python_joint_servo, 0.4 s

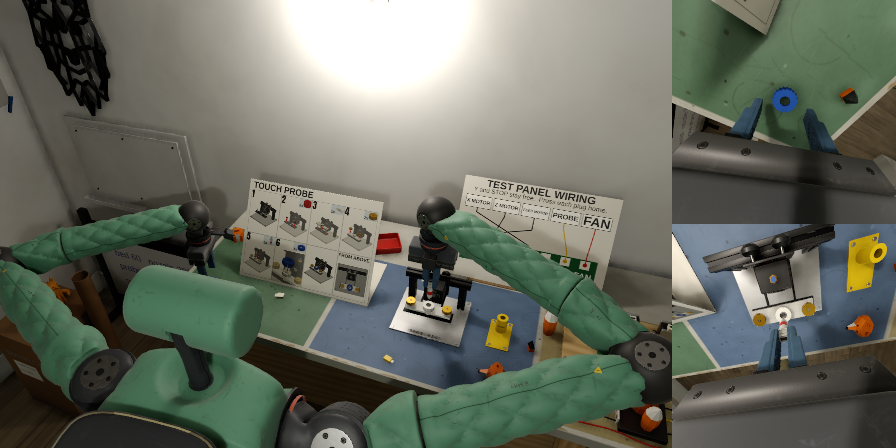R joints 133 69 -116 127 -69 93 -118, 565 -342 172, 0 0 -100, -11 -99 0, 11. L joints 98 68 -91 128 96 -93 -20, 594 322 48, 0 0 -100, -98 -18 0, 58. Torso joints 507. Base. Camera -412 -417 1078, 76 25 -60, 27 -96 -5
right.servo_j([2.327, 1.197, -2.017, 2.220, -1.210, 1.626, -2.055])
right.gripper.move(0.011)
left.servo_j([1.705, 1.195, -1.582, 2.230, 1.669, -1.627, -0.354])
left.gripper.move(0.058)
torso.move(0.507)
base.move(0.000, 0.000, 0.000)

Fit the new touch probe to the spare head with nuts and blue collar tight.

right.servo_j([2.314, 1.202, -2.018, 2.227, -1.222, 1.615, -2.051])
right.gripper.move(0.007)
base.move(0.000, 0.000, 0.001)
